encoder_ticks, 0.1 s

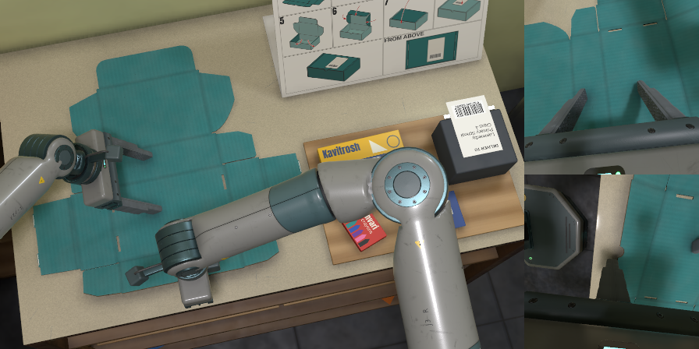R joints 102 8 -108 105 -81 72 4, 501 51 37, -2 -1 -100, 100 -1 -2, 0. L joints 100 28 -123 76 -42 49 -67, 714 108 19, 0 -51 -86, -100 1 0, 100. Torso joints 584. Base. Camera 255 -6 1324, 31 -7 -95, -22 -97 0
3211,2141,817,3243,1125,2862,2094,0,3190,2371,652,2908,1565,2609,1288,100,584,0,0,2048

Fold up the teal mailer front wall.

3229,2145,833,3209,1147,2883,2057,0,3183,2369,646,2911,1558,2599,1289,100,584,0,0,2048
